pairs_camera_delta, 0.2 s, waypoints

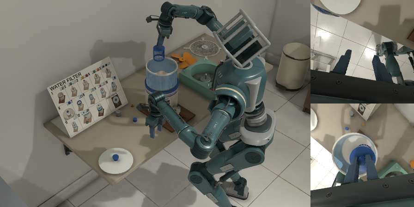R 21 -308 2160, -21 77 60, -18 -64 75, 16. L 4 137 1965, -1 76 65, 57 -53 63, 50. Base. Camera 2297, 0 -76 -64

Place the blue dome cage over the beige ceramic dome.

R: position x=+15 y=+24 z=-15 rotation rx=-0.3 ry=+0.1 rz=-0.2 grip=-5 | L: position x=+0 y=+0 z=+0 | base forward=+0 left=+0 turn_left=+0.0
